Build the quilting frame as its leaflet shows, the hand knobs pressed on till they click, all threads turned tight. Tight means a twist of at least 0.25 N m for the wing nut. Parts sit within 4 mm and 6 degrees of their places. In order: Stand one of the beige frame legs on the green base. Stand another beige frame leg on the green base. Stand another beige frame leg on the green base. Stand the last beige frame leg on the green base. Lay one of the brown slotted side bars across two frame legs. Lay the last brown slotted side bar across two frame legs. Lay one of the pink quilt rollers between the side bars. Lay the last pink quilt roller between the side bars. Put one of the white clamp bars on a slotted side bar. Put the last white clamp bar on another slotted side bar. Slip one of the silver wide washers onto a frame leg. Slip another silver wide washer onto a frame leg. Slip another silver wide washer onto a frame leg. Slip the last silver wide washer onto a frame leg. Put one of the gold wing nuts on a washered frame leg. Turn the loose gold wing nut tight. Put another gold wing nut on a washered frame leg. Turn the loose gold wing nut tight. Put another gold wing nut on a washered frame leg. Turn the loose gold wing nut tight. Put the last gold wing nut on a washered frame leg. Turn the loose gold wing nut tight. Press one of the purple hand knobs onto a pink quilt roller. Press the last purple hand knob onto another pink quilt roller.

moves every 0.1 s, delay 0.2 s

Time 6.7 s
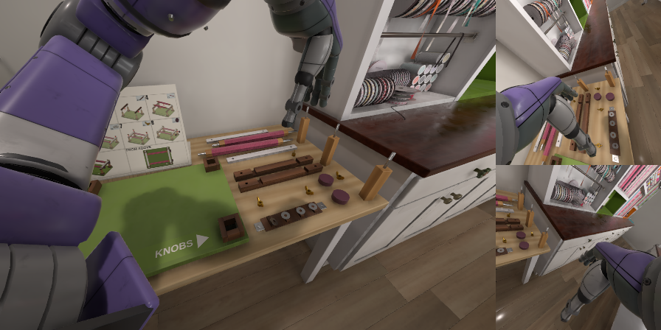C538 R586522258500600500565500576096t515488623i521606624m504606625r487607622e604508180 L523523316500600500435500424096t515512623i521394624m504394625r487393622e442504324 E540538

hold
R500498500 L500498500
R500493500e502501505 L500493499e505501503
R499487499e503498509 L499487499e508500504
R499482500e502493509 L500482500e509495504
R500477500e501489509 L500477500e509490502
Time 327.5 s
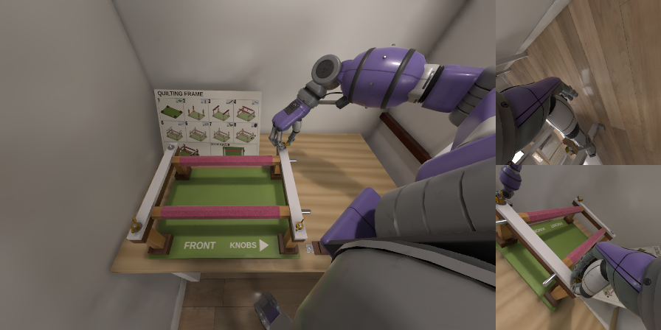C550 R529592351507600500402507482015t514531625i523558625m507563626r490543556e598532308 L496710138592540493533436569096t515512623i521394624m504394625r487393622e452601168 E460550

R497497502498553493500
R498498502498555495500m500498499
R499499503499555498500t501501499m500497498e497501502
R500499503499558499500
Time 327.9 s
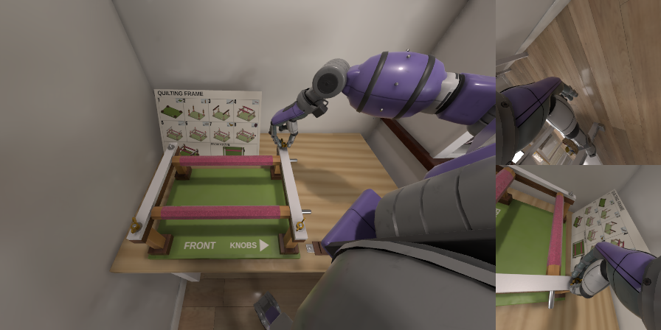C550 R528591351514599491417517553016t515530625i523558625m506564626r490543556e603533302 L496710137592540493533436569096t515512623i521394624m504394625r487393622e451601168 E460550

R500499503500559500500t502501499
R501500503500559500500m500497499
R502500502500558500500t502502500
R502500502500559499500t501504500i500499500m500499500r500498510
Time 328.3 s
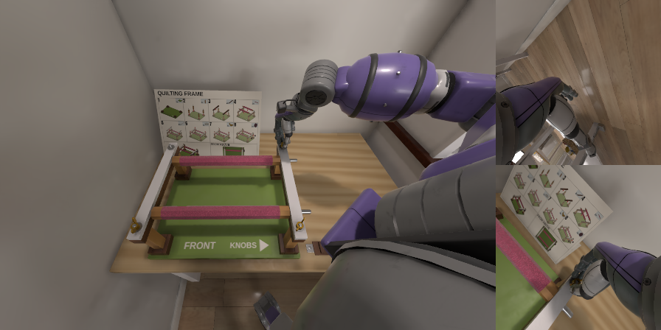C550 R527591352503598482482519597015t515530624i523558625m506563625r490543556e600533305 L496710137592540493533436569096t515512623i521394624m504394625r487393622e451601168 E460550

R502500501500559499500t501508498i500497499m500498499r500498509
R502500501500549499500t501510497i500496498m499497499r500500503e474490524
R502500501500527499500t501506498i500498499m500498499r500500497
Rt501503499r500500497
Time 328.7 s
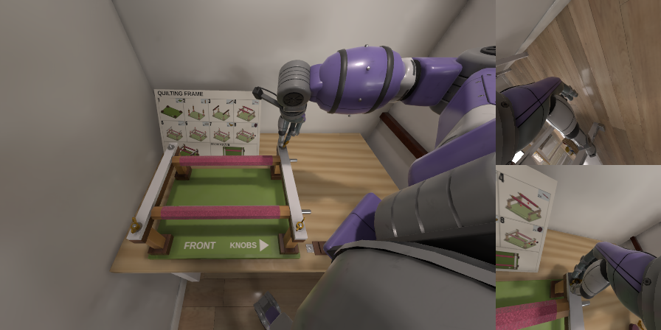C550 R528591353488598486558518579012t514532624i523556625m507563624r490541564e591529315 L496710137592540493533436569096t515512623i521394624m504394625r487393622e452601168 E460550

Rr500500497
Rt502504499r500501498
R499498500499489500500t501502500r500500499
R498494500499466500500t500501500r500500501
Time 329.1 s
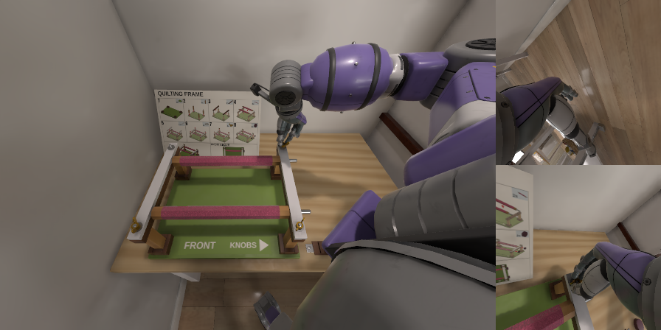C550 R528592353487598488569518570010t514533624i523555624m507561624r490541559e588528318 L496711138592540493533436569096t515512623i521394624m504394625r487393622e452601168 E460550

R498490499500446500500t500499500i500501500m500501500r500499502
R498488498500439500500m500501500
R498490497500439500500i500506501m500501501r500499503e525512471
R498495497500438500500t500499501i500507501r500500504e519514475
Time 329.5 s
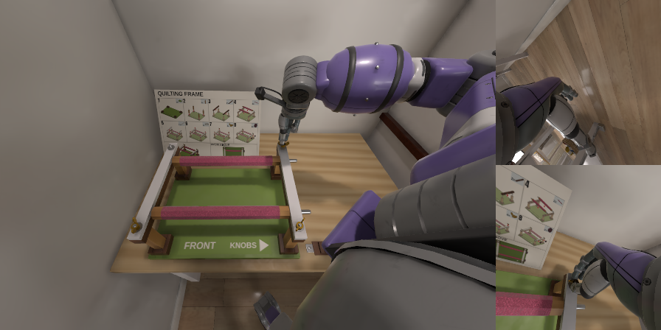C550 R527588352498598482514518597011t515533624i523555624m507562624r490541561e596530310 L496711138592540493533436569096t515512623i521394624m504394625r487393622e452601168 E460550

R499499497500437501500t500499501r500500504
R500500497499439501500
R501500497499440501500t501499500m500501500r500500502
R500500497500440501500
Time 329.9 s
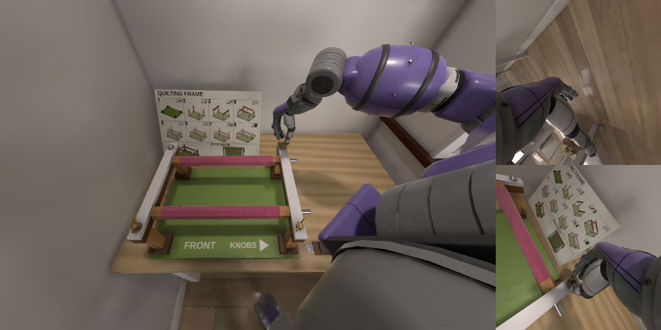C550 R528587351513598486435519573016t514531625i523562625m507562625r490540565e602534303 L496710137592540493533436569096t515512623i521394624m504394625r487393622e452601168 E460550

R500500498500441501500i500501500
R502500498499440500500
R502500498499439500500
R502500499499438500500
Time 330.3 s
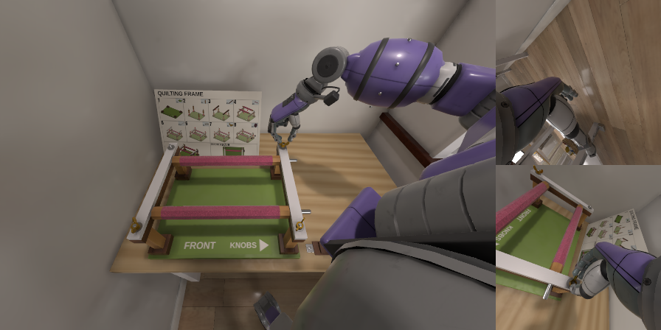C550 R528587351519598499402519509017t515531624i523563625m507563625r490540566e601532305 L496710137592540493533436569096t515512623i521394624m504394625r487393622e452601168 E460550

R503500500500438500500
R503502500500437500500e472489526
R503506500499446500500 Le501500500
R502512500499466500500e483494515
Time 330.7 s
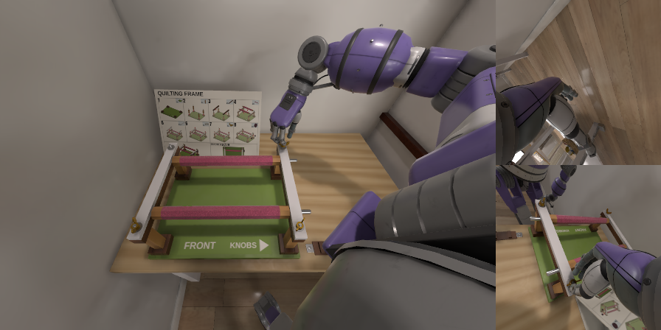C550 R529587351511598515438519423018t515530624i523563625m507563625r490540566e589528317 L496711137592540493533436569096t515512623i521394624m504394625r487393622e452601168 E460550

R501516500500495499500e495499504
R499509500501528499500
R498504499500550499500
R497501499500560500500
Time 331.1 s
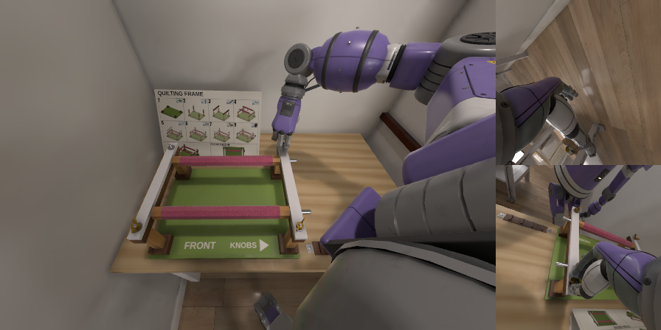C550 R529591351508598516456518412018t515530624i523563625m507563625r490540566e586526320 L496711137592540492533436569096t515512623i521394624m504394625r487393622e452601168 E460550

R497500500500563500500
R497499501500563501500
R498499502501563501500e522511473
R498500502501560500500t501501500m499499500
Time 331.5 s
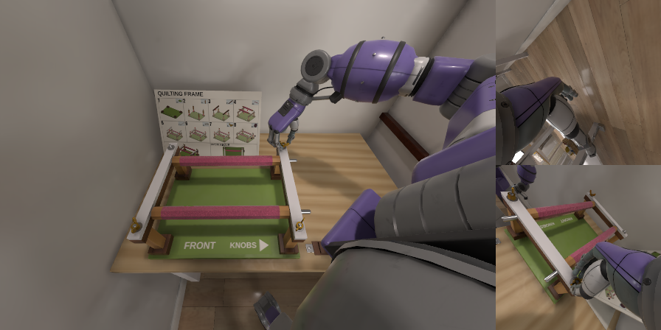C550 R529592351519598504405519474019t514530624i523563625m507564625r490540566e595530312 L496711137592540493533436569096t515512623i521394624m504394625r487393622e452601168 E460550

R498500503501558500500e511508485
R499500503500556501500m499498500
R499499503500556501500
R500500503500558500500m500498500
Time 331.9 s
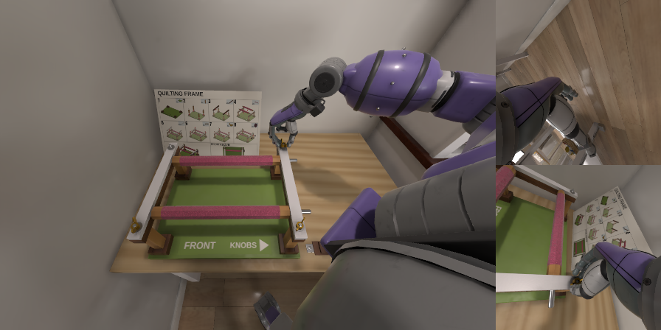C550 R528591351516598490418519553019t515530625i523563625m506564625r490540566e602533303 L496710137592540493533436569096t515512623i521394624m504394625r487393622e452601168 E460550

R501500503501559500500t501502499
R501500503501560500500
R502500503500562500500t501502500m500498500
R502500502500562500500
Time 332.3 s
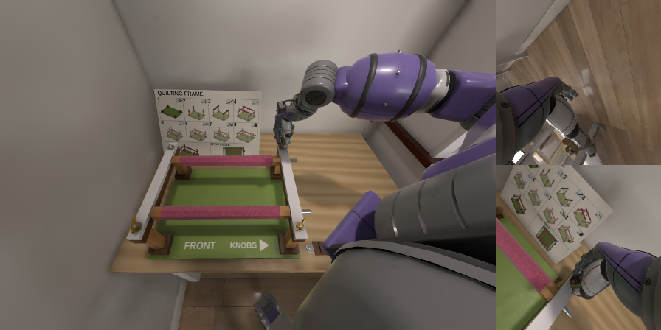C550 R528591352501598481494519598018t515530624i523563625m506564626r490540566e599531307 L496710137592540493533436569096t515512623i521394624m504394625r487393622e451601168 E460550

R502500501500562499500m500498499e469488530
R502500501500545499500m500498499 Le502500501
R501500501500522499500
Rt502503499
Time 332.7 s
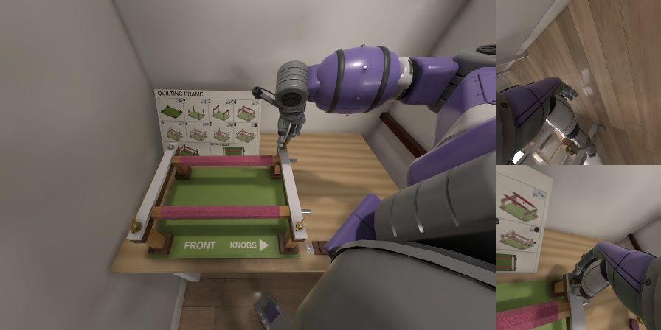C550 R528592353488598487566518573018t514530625i523563625m506563626r490540566e588528318 L496711138592540493533436569096t515512623i521394624m504394625r487393622e453601168 E460550

hold
R500500500t502503499
R500499500500497500500
R499496500500478500500
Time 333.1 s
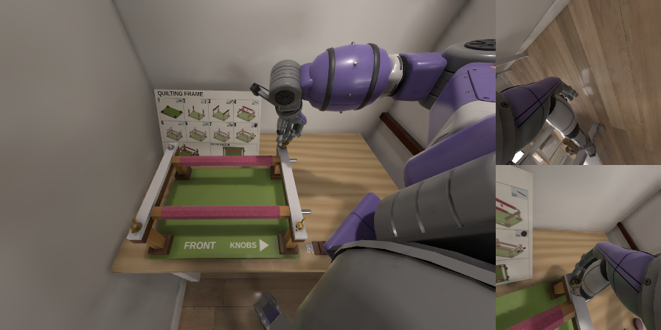C550 R528592353487598487569518570018t515530624i523563625m506562625r490540566e587528318 L496710137592540493533436569096t515512623i521394624m504394625r487393622e452601168 E460550

R498491499499455501500
R497488498499441501500m500501500
R498489498500438500500t500499500e528511470
R498493498501437500500t499498500e523513473 Le501500500
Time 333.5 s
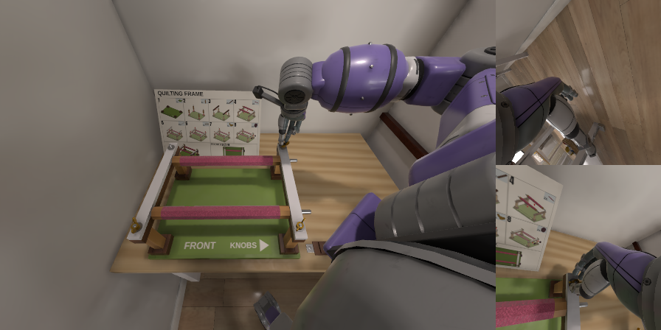C550 R528589352493598482535519592015t516532624i523563625m506562625r490540566e592529315 L496710137592540493533436569096t515512623i521394624m504394625r487393622e452601168 E460550

R498497497500438501500e517512478
R499499497500439501500
R501501497499440501500
R501500497499441501500
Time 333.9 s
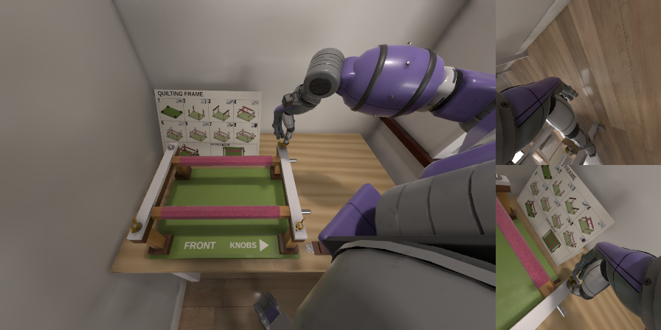C550 R528587351512598485442519579017t515531624i523563625m506563625r490540566e602534303 L496710137592540493533436569096t515512623i521394624m504394625r487393622e452601168 E460550

R500500498500441501500
R501500498500440501500
R502500498500438500500
R503500498500438500500
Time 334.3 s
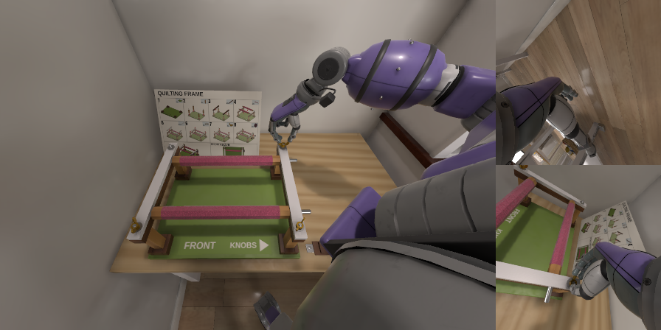C550 R528587351518598496404519520017t515531624i523563625m506563625r490540566e601533304 L496710137592540493533436569096t515512623i521394624m504394625r487393622e452601168 E460550

R503500499499437500500
R502501500499438500500e472488527
R502503501500439500500 Le501500501
R502508501500455500500e479491518
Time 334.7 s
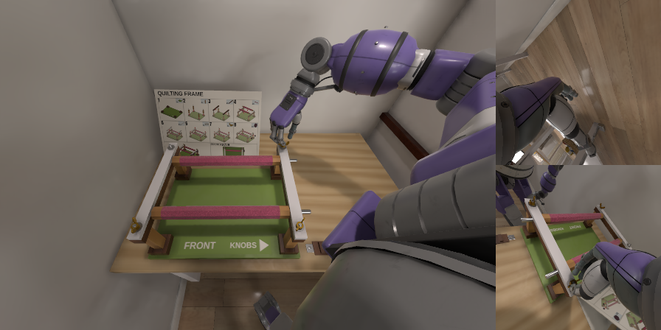C550 R529587351513598513430518430017t515531624i523563625m506563625r490540566e591528316 L496711137592540492533436569096t515512623i521394624m504394625r487393622e452601168 E460550

R502515500500479499500 Le496501499
R500513500500512499500
R499508499500541499500
R497501500500558500500
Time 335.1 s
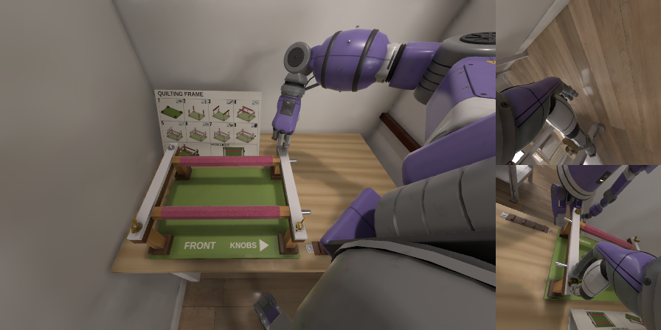C550 R529591351507598517462518409017t515531624i523563625m506563625r490540566e585526320 L496710137592539493533436569096t515512623i521394624m504394625r487393622e452601168 E460550

R498500500500562500500
R497500501500563500500t500499501
R497500502501562500500t501503500i500499500m500497499r500500499e522512473
R498500502501560500500t502508498i500497499m500495498r500500497
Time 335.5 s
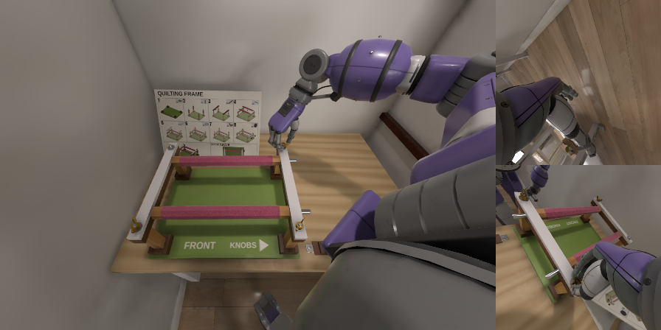C550 R529592351519598504405519475019t514530624i523563625m507564626r490540566e596531310 L496710137592540493533436569096t515512623i521394624m504394625r487393622e452601168 E460550

R498500502501559501500
R499499502500556501500t501506499m499496499r500500497
R499499503500556501500t500503499r500500497e502503494
R499500503500557500500r500500497
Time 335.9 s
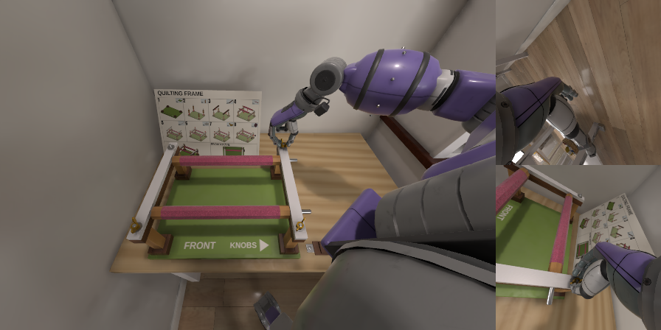C550 R528592351516598490417519553013t515534623i523560624m507562625r490540563e602533303 L496710137592540493533436569096t515512623i521394624m504394625r487393622e451601168 E460550

R500500503500559500500t500501500i500500501m500498500r500501497
R501500503500560500500t501500501i500501501r500501499
R501499503501562500500m500499500
R502500502500562499500t501500500i500501500r500500502
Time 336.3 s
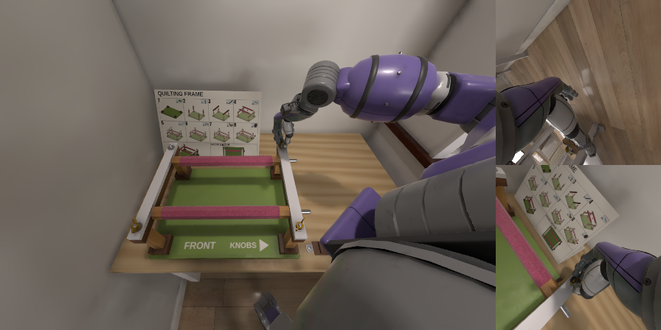C550 R527592352505598482473519594013t514533624i523561625m506562626r490541559e601533304 L496710137592540493533436569096t515512623i521394624m504394625r487393622e452601168 E460550

R503501502500563499500
R502500501500555499500r500499503
R501500500500534499500i500501500m500499499
Rt502501500
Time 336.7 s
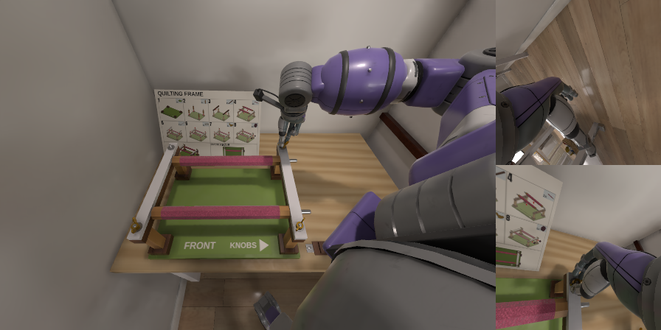C550 R528592353489598485554518582016t514531624i523562625m506562626r490541561e592529314 L496710137592540493533436569096t515512623i521394624m504394625r487393622e452601168 E460550

Rr500500501
Rr500500501
R500499500500493500500t502500500r500500501
R499495500499471500500
